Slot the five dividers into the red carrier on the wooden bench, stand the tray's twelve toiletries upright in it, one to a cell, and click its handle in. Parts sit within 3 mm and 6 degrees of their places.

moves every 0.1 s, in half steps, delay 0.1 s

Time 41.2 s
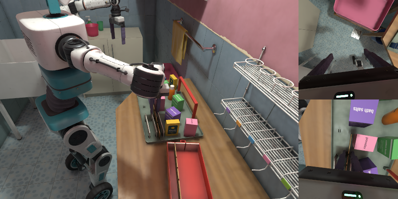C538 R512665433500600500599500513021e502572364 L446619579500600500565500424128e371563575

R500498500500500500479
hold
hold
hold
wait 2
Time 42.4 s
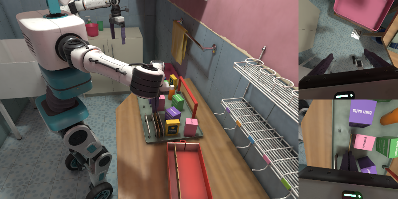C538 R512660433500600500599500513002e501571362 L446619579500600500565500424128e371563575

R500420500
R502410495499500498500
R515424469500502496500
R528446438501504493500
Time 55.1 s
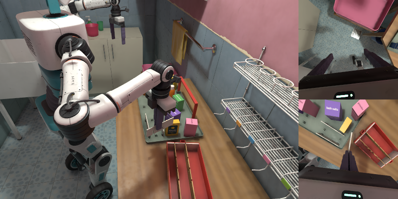C538 R517638379499600500549500413002e458582334 L446619579500600500565500424128e371563575

R556492457499536498500e522498507
R554496457499536498500
R556504457499536498500
R555516455499536498500
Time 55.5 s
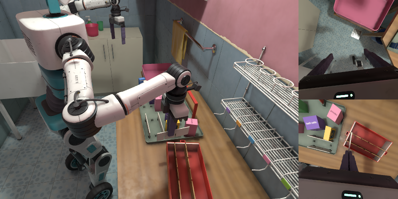C538 R529638369500600500523500403002e463581335 L446619579500600500565500424128e371563575

R554526457499536498500
R545544465499530498500e520498508
R533558473499522498500e514502506
R519554485499512498500e509504504
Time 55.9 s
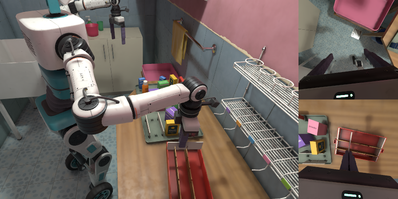C538 R538647361499600500500500400002e468580337 L446619579500600500565500424128e371563575

R506540494
R502520499
hold
hold
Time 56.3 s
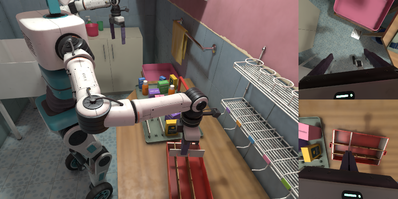C538 R539652360500600500499500400002e468580337 L446619579500600500565500424128e371563575

R498500501
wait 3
R500510500
R498520501
R498530501
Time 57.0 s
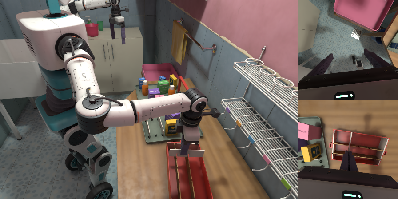C538 R539654360500600500499500400002e468580337 L446619579500600500565500424128e371563575

R500538500
R500542500
R500540500
R500530500e504506503
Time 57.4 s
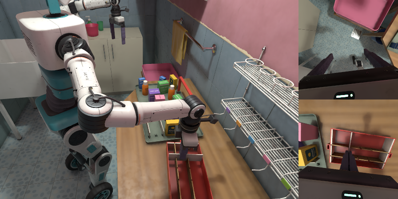C538 R539662361500600500499500400002e470579338 L446619579500600500565500424128e371563575

R500520500
R499510498
R499504498
hold
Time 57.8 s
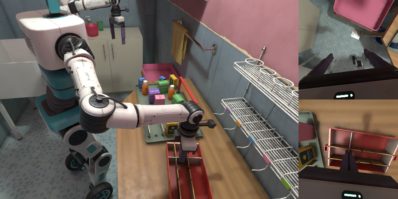C538 R539665361500600500499500400002e470580338 L446619579500600500565500424128e371563575

hold
R500500500
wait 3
R500500500500500500513
hold
hold
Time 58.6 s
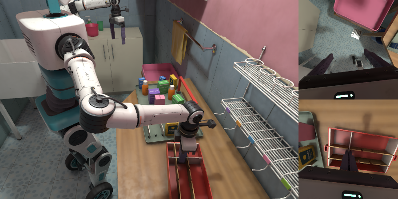C538 R539665361500600500499500400012e470580338 L446619579500600500565500424128e371563575

hold
hold
hold
R500492500
R500482500
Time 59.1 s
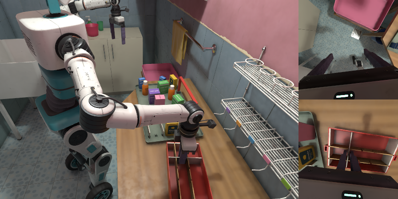C538 R539665361500600500499500400015e470580338 L446619579500600500565500424128e371563575

R498462501
R497448506500504500500
R484456522500516500500
R472474537500528500506e489508497
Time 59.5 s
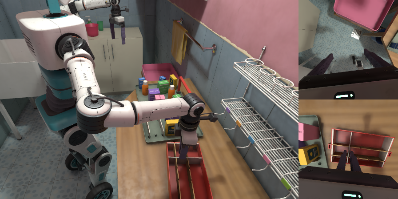C538 R538656363500600500493500400015e467579337 L446619579500600500565500424128e371563575

R468488546500534500500e489508497
R467492549501536502500e492506498
R466494547501536502500
R466494547501536502500
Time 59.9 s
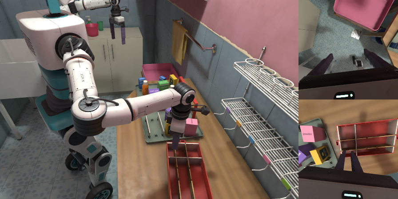C538 R531654373500600500467500405021e465581336 L446619579500600500565500424128e371563575

R466494547501536502500
R467492549500536500500
R467492549500536500500e500506500
R466492547501536502500e504510503
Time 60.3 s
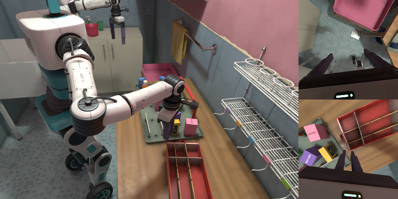C538 R523652384501600500443500418021e465581336 L446619579500600500565500424128e371563575

R466494547501536502500
R465494548501536502500
R465494548500536500500
R466494547500536500500
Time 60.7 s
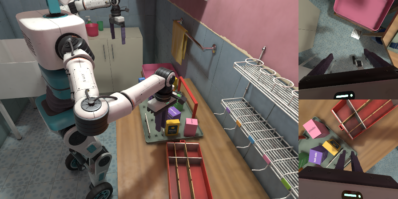C538 R516650394500600499423500436021e467581337 L446619579500600500565500424128e371563575

R467494549501536502500
R467492549501536502500e524500510
R466492547500536500500
R468492546502536499500
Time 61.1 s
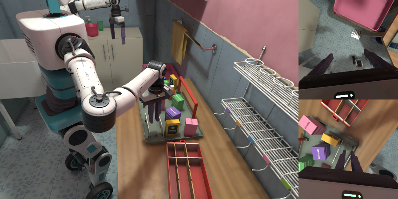C538 R509649405500600499409500459021e473580339 L446619579500600500565500424128e371563575

R470494541501532502500
R474496536501528502500
R481498528501520502500
R487498518501512502500
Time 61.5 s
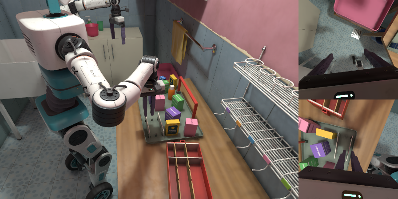C538 R503648412500600500402500479021e478577342 L446619579500600500565500424128e371563575

R493498508500506500500
hold
hold
R501500502
hold
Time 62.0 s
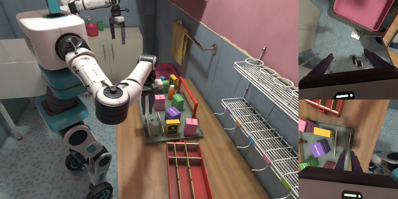C538 R502648414500600499402500481021e479577342 L446619579500600500565500424128e371563575

hold
hold
R500508500502502499500
R501520502
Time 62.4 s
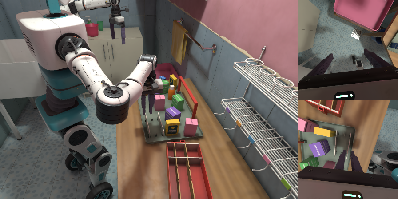C538 R502648414500600500402500482021e479577342 L446619579500600500565500424128e371563575

R501538502
R500554500
R500560500
R500556500500500500500
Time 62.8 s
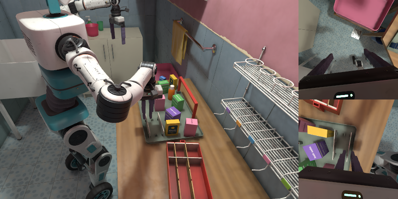C538 R502659414500600500402500482021e481575344 L446619579500600500565500424128e371563575

R500542500
R498526501
R500512500
hold
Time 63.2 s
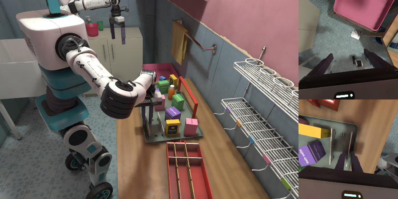C538 R502665414500600500402500482021e484574345 L446619579500600500565500424128e371563575

hold
R500500500500500500479
hold
hold
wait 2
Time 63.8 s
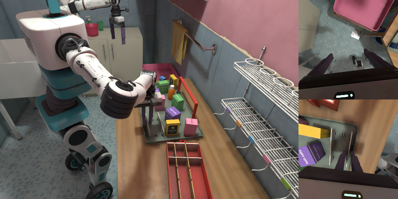C538 R502666414500600500402500482004e484574345 L446619579500600500565500424128e371563575

hold
hold
hold
R501490502
R500478500
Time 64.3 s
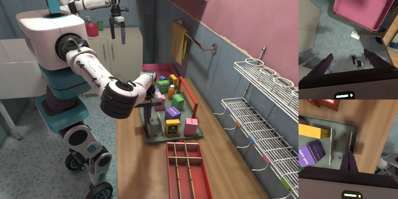C538 R502665414500600500402500482002e483574345 L446619579500600500565500424128e371563575

R502458499
R505444493500496500500
R513448473500484500500
R525460453500472500500
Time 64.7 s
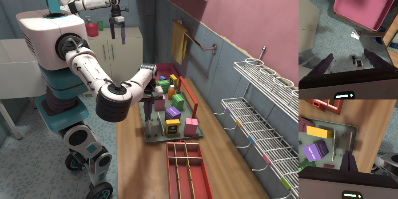C538 R504654412500600500403500477002e478576341 L446619579500600500565500424128e371563575

R533474442498464501500
R536484440498464501500
R534492441500464500500
R533494439499464498500
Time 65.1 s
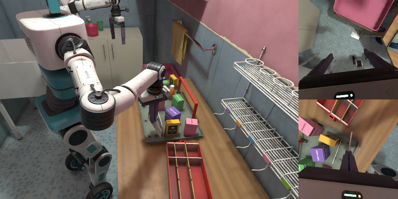C538 R511650399499600501412500452002e469578337 L446619579500600500565500424128e371563575

R533496439499464498500
R534498441499464498500e475506491
R534500441497462499500e480508492
R534498441497462499500e486506496
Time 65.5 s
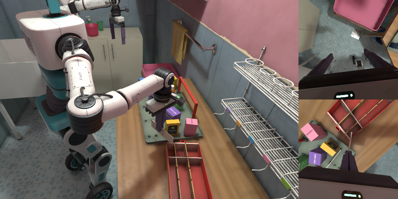C538 R518650386500600500429500430002e463579335 L446619579500600500565500424128e371563575

R534498441500464500500
R533498439500464500500
R533498439499464498500
R534498441499464498500
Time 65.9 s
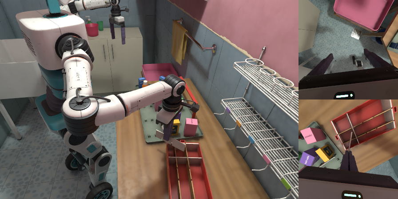C538 R526649373500600501450500413002e461578334 L446619579500600500565500424128e371563575

R534498441499464498500e500502500
R534498441499462498500e505502502
R534498441498462501500e511498503
R534500441498464501500e514496504
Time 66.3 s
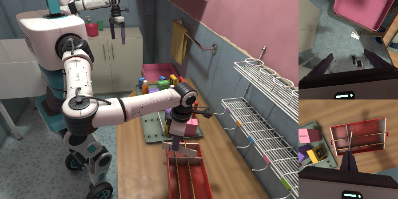C538 R533649360499600501476500403002e462578334 L446619579500600500565500424128e371563575

R531502447499468498500e514496504
R526508455499472498500e509502504
R519514467499480498500e509502504
R512518480499488498500
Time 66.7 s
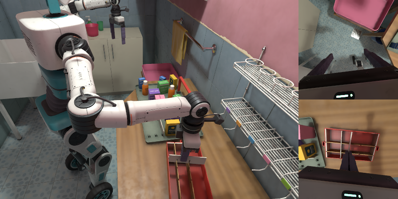C538 R539650350500600501496501400002e465578335 L446619579500600500565500424128e371563575

R504512491
R501504497
R500502500
hold
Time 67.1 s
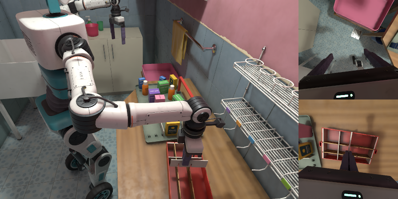C538 R539652349500600500498500400002e465578335 L446619579500600500565500424128e371563575

hold
hold
R500508500
R500520500
R500532500
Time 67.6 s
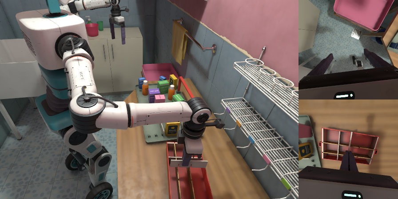C538 R539654349500600500498500400002e466578336 L446619579500600500565500424128e371563575

R500540500
R503544501
R503540501
R500532500
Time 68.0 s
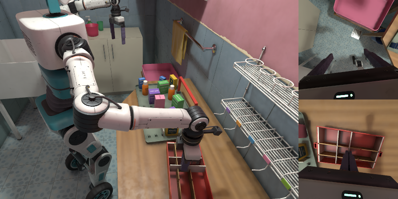C538 R539663349500600500498500400002e467577336 L446619579500600500565500424128e371563575

R500522500
R500510500
R500504500
hold
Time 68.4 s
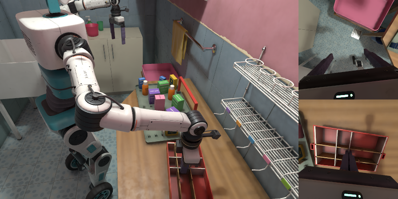C538 R539666349500600500498500400002e468577337 L446619579500600500565500424128e371563575

hold
R500502500
hold
hold
hold
R500500500
hold
hold
hold
R500500500500500500513
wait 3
